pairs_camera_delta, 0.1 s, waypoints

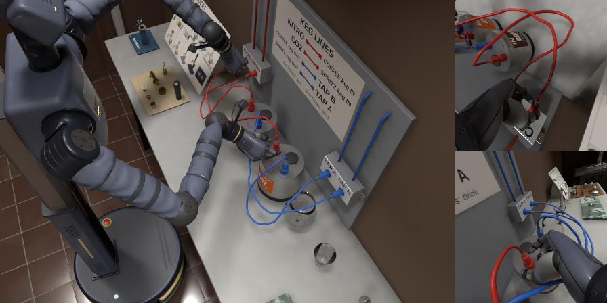R 155 -19 1365, 66 3 75, 50 73 -47, 22, tips 15 21 124, 15 73 125, 6 43 74, -10 41 64, -22 40 57. L 44 -341 1559, 40 -21 89, -32 -95 -8, 5, tips 19 -33 124, 19 -61 125, 7 -45 63, -10 -43 56, -22 -42 50. Base. Camera 2180, 0 -57 -82

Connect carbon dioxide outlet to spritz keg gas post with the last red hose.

R: position x=-22 y=+5 z=-15 rotation rx=+0.0 ry=+0.1 rz=+0.0 grip=-1 thumb thumb_x=+0 thumb_y=+0 thumb_z=+0 index index_x=+0 index_y=-1 index_z=+0 middle middle_x=+0 middle_y=+0 middle_z=+0 ring ring_x=+0 ring_y=-1 ring_z=+3 little little_x=+1 little_y=+0 little_z=+2 | L: position x=+6 y=-3 z=+2 rotation rx=+0.0 ry=+0.3 rz=+0.4 grip=-5 thumb thumb_x=+2 thumb_y=-22 thumb_z=-9 index index_x=+1 index_y=+22 index_z=-9 ring ring_x=+0 ring_y=+0 ring_z=+0 little little_x=+0 little_y=+0 little_z=+0 | base forward=+0 left=+0 turn_left=+0.0
